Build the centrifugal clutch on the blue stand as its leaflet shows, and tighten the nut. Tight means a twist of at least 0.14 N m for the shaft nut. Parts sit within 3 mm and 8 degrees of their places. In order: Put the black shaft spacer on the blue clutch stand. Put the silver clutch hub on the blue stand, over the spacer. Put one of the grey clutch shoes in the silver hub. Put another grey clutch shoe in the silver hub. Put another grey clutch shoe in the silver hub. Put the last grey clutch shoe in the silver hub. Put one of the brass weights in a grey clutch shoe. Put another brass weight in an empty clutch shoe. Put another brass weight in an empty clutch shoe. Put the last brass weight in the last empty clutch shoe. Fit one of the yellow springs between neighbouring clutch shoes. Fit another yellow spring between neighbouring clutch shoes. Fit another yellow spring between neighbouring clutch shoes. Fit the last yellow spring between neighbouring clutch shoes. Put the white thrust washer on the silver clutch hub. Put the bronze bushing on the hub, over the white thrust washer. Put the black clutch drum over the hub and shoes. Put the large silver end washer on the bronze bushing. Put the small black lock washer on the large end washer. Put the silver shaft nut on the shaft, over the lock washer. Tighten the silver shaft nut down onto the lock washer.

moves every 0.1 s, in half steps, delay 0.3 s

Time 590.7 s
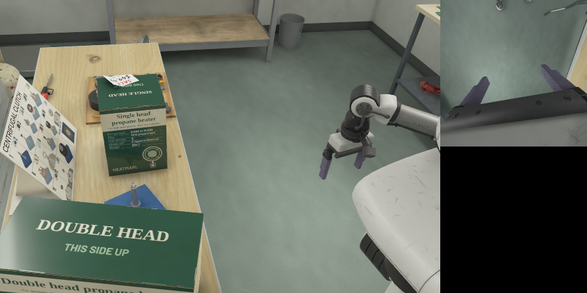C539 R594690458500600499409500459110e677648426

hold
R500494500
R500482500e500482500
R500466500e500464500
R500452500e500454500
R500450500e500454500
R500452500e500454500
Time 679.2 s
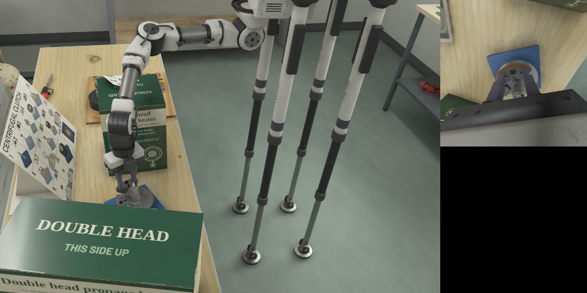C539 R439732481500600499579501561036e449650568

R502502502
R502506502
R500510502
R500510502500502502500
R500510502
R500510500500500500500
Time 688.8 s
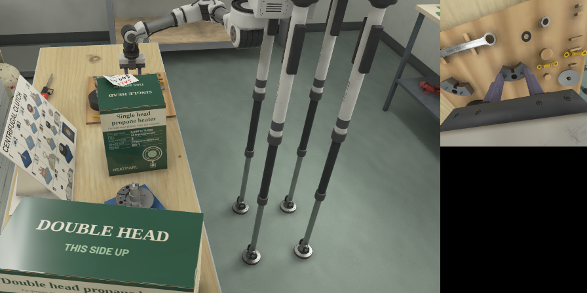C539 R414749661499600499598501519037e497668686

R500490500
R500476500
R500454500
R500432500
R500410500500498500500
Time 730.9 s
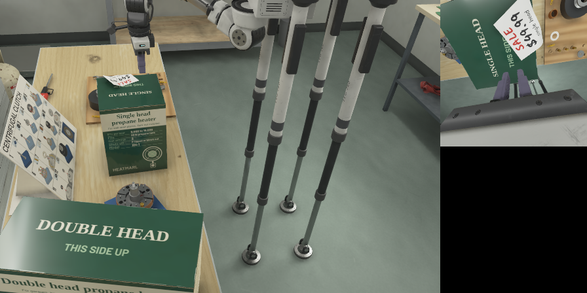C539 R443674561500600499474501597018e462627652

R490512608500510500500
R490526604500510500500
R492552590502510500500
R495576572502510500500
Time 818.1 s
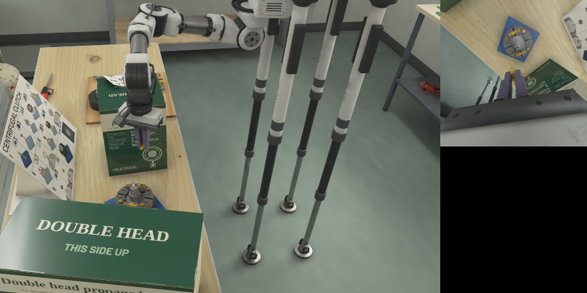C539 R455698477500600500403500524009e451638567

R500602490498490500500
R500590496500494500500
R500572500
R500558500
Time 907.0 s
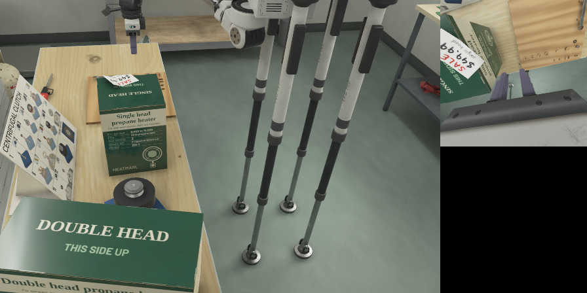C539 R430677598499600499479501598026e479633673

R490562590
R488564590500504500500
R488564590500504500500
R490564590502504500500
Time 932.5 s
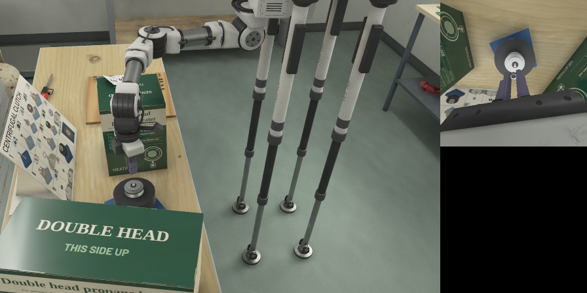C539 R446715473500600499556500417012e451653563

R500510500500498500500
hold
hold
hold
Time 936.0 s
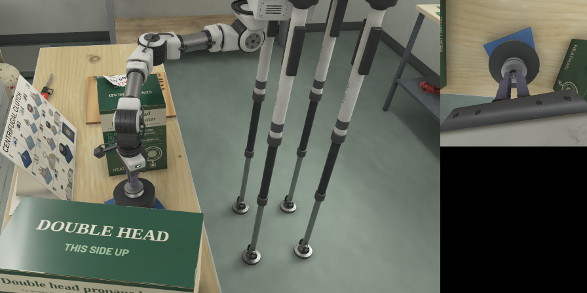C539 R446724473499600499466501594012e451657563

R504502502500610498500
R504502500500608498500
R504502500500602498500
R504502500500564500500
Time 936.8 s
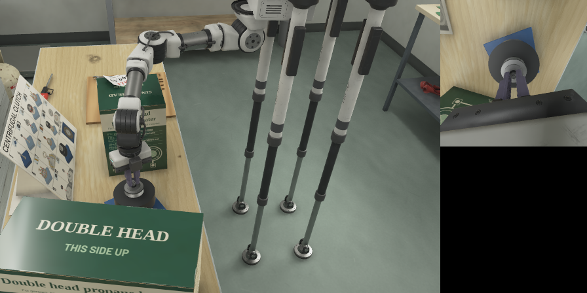C539 R446724473499600499586501551012e451656563

hold
hold
hold
R500500500500500500510
R500500500500500500507
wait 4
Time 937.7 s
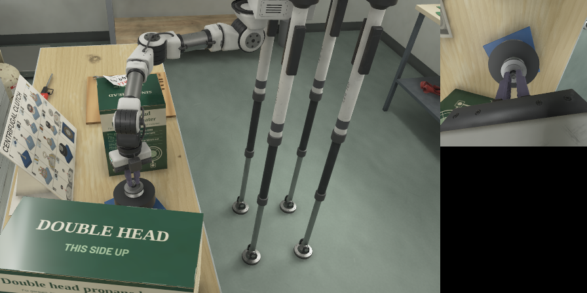C539 R446724473500600499587501550012e451657563

R500500500500498500500
R502500500500464500500
R502502500500420500500
R502502500500398500500
R500502500500394500500
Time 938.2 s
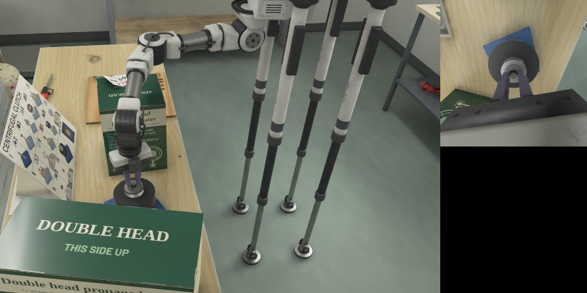C539 R446724473500600499585501553019e451657563

R500500500500392500500
R500500500500392500500
R500500500500392500500
R500500500500392500500
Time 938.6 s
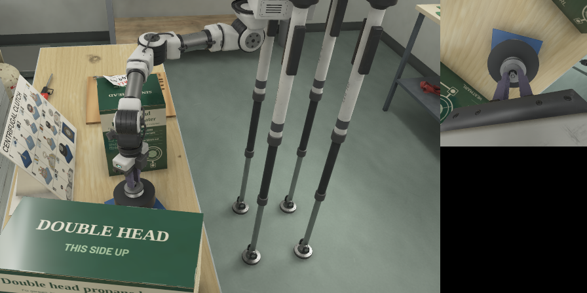C539 R446725473500600499527501596019e451657563

R500500500500392500500
R500500500500392500500
R500500500500390500500
R500502500500390500500
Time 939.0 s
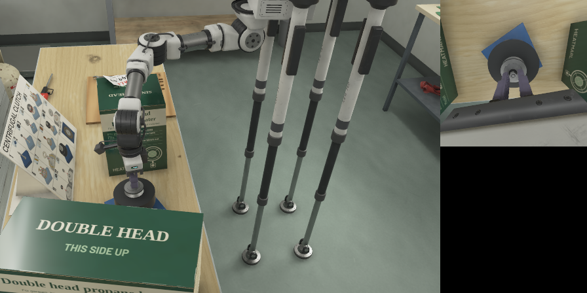C539 R446724473500600499449501586019e451657563

R500502500500392500500
R500500500500392500500
R500500500500392500500
R500500500500392500500
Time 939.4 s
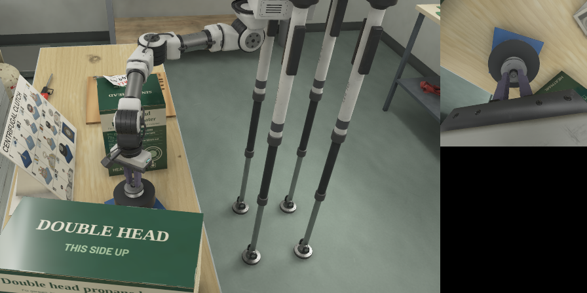C539 R446725473500600499402500522019e451658563

R500500500500392500500
R500500500500392500500
R500500500500392500500
R500500500500392500500
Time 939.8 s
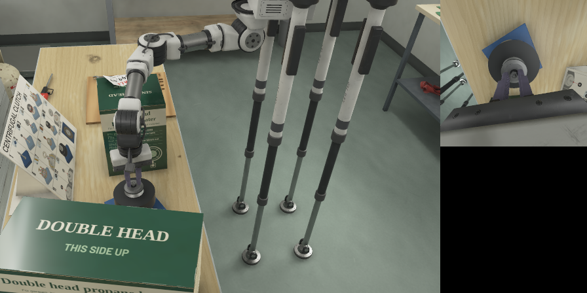C539 R446725473500600499416499445019e451658563

R500500500502392500500e502510498
R500500500502392500500
R500500500500392500500
R500500500500392500500
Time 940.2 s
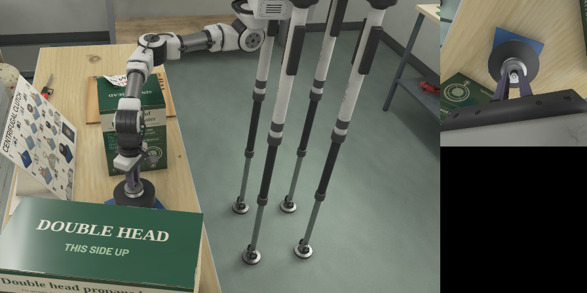C539 R446724473500600499482499402019e451659563

R500500500500392500500
R500500500500394500500
R498500500500428500500
R500500500500470500500
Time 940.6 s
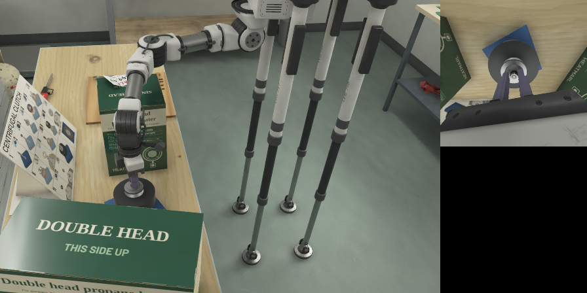C539 R446725473500600499558499419019e451659563

hold
R500500500500500500481
hold
hold
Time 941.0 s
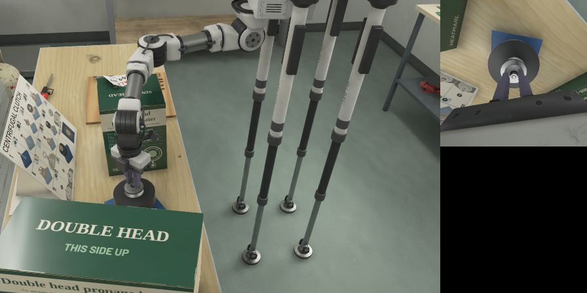C539 R446725473500600499587500450019e451659563

hold
hold
hold
hold
hold
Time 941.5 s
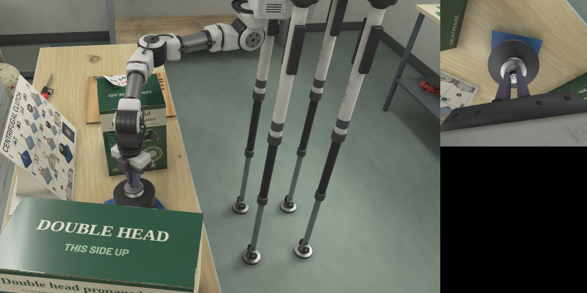C539 R446725473500600499587500450012e451659563

R500500500500546500500
R500500500500590500500
R500500500500606500500
R500500500500608500500
R498500500500608500500
R498500500500608500500
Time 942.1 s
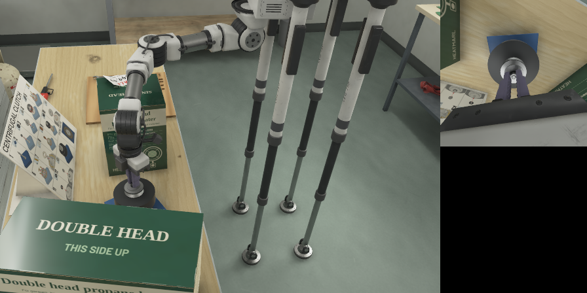C539 R446725473500600499559499419012e451659563

R498500500500608500500
R498500502500608500500
R498500502500608500500
R500500502500610502500
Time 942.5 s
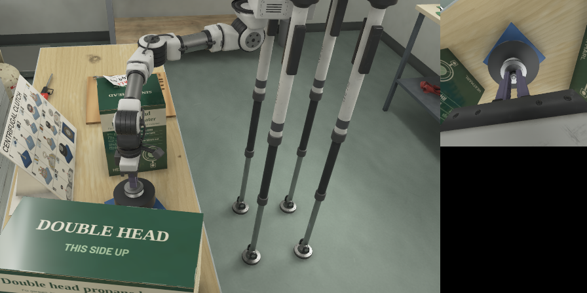C539 R446725473500600499482499402012e452658562

R500500502500610502500
R500500504502608500500
R500500504502608500500
R500500504500608500500
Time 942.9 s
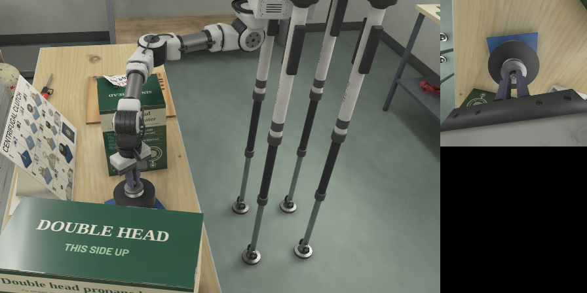C539 R446725472500600498416499445012e451658563

R500500504500608500500e498504502
R502500504502608498500
R502500504502608498500
R502500504502608500500
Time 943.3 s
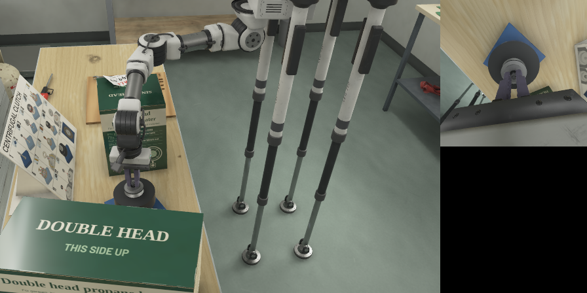C539 R446725472500600498402500522012e451658563

R502500504502608500500
R504500502500608498500
R504500502500608498500
R504500502500608500500
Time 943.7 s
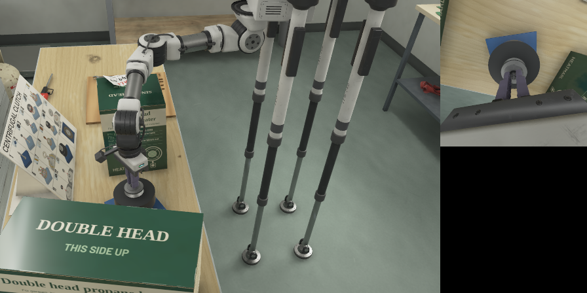C539 R446725473500600499448501586012e451657563

R504500502502608500500
R504500502500608498500
R504500500500608498500e498504500
R504500500500600498500
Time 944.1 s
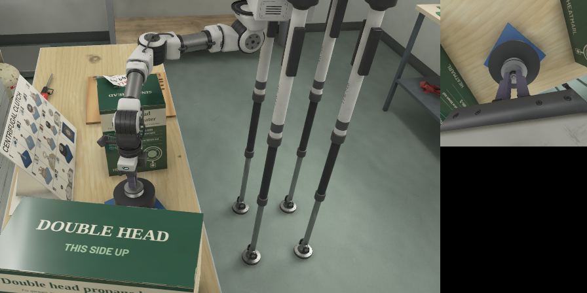C539 R446725473499600499526502597012e452657563

R502500500500562498500
R502500500500522500500
R502500500500504500500
hold
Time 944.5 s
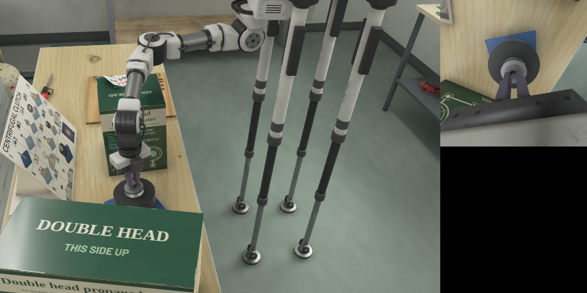C539 R446725473500600499585501553012e451657563

R502500498500500500510
R502500498500500500507
hold
hold
R500500500500492500500
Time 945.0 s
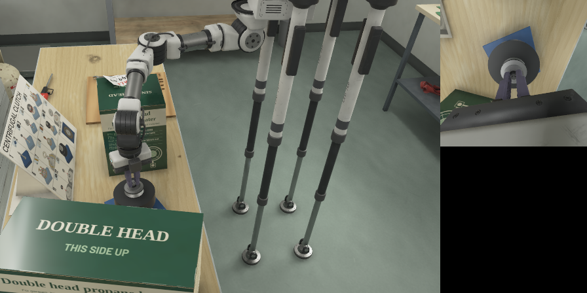C539 R446725473500600499587501549012e452657563

R500500502500454500500
R500500502500414500500
R500500500500396500500
R500500500500392500500
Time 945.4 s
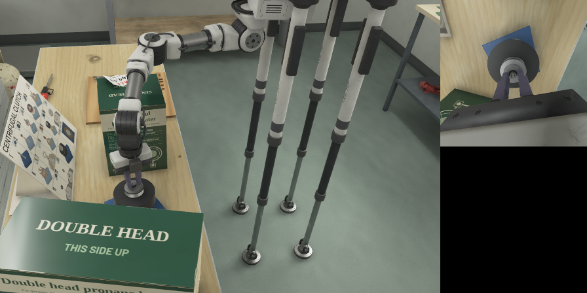C539 R446725473500600499584501555019e452657563

R500500500500392500500
R500500500500392500500
R498500500500392500500
R498500500500392500500
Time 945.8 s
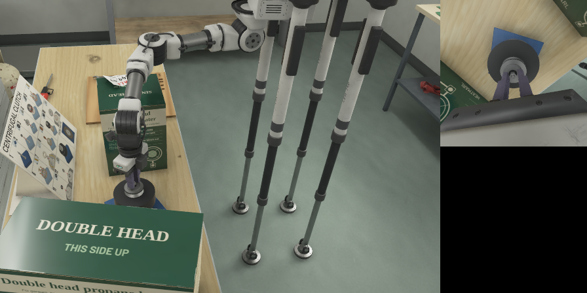C539 R446725473500600499522501598019e451657563

R500500500500392500500
R500500500500392500500
R500500500500392500500
R500500500500392500500
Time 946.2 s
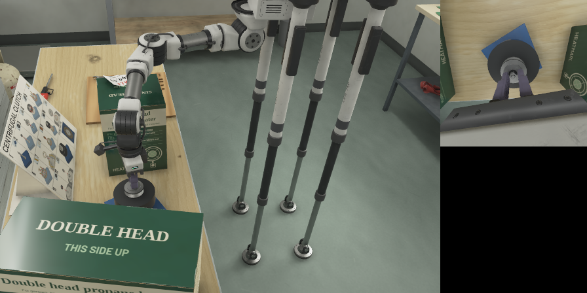C539 R446725473500600499445501584019e451657563

R500500500500392500500
R500500500500392500500
R500500500500392500500
R500500500500392500500
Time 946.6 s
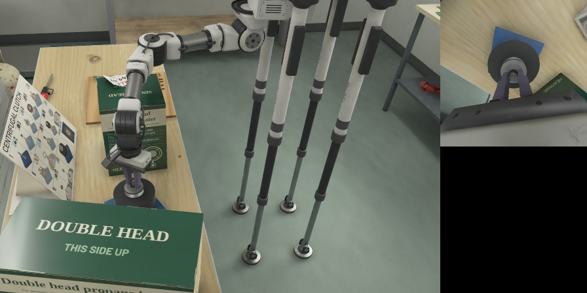C539 R446725473500600499402500518019e451658563

R500500500500392500500
R500500500500392500500
R500500500500392500500
R500500500500392500500e500508500
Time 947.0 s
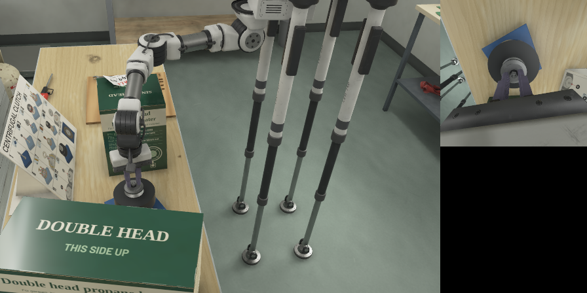C539 R446725473500600499419499442019e451658563

R500500500500392500500
R500500500500392500500
R500500500500390500500
R500500500500390500500
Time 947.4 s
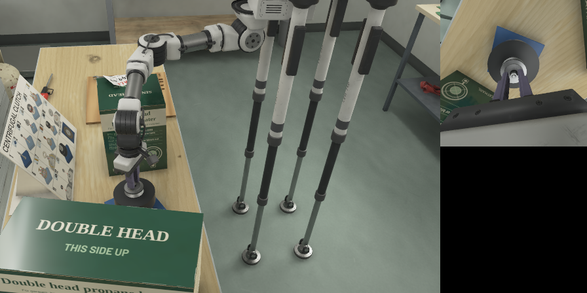C539 R446725473500600499485499401019e451659563

R500500500500392500500
R500500500500400500500
R500500500500436500500
hold
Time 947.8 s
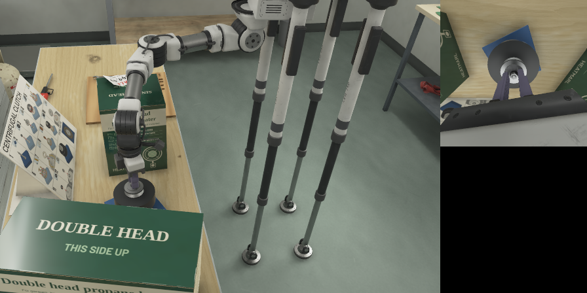C539 R446725473500600499562499421019e451659563

hold
R500500500500500500481
hold
hold
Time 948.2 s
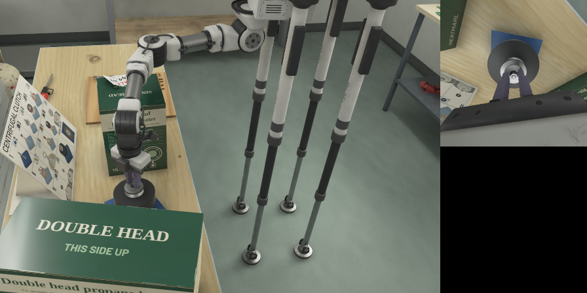C539 R446725473500600499587499450019e451659563

hold
hold
hold
R500500500500546500500
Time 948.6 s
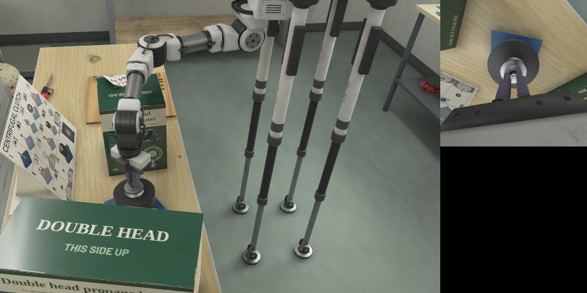C539 R446725473500600499587499450012e451659563

R500500500500590500500
R500500500500606500500
R500500500500608500500
R500500500502608500500
R498500500502608500500
